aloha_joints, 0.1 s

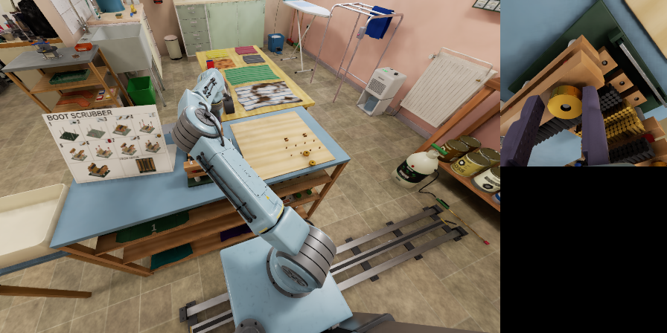R joints -34 61 -63 66 24 95 163, 693 87 149, 1 0 -100, -54 -84 0, 39. Torso joints 484. Base. Head -19 52. Camera 11 160 665, 59 -20 -78, -32 -95 0
[-0.598, 1.069, -1.093, 1.159, 0.414, 1.664, 2.838, 0.54, 0.484, 0.000, 0.000, 0.000, -0.328, 0.901]

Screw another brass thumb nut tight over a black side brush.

[-0.557, 1.038, -0.997, 1.135, 0.345, 1.619, 2.558, 0.54, 0.484, 0.000, 0.000, 0.000, -0.329, 0.900]
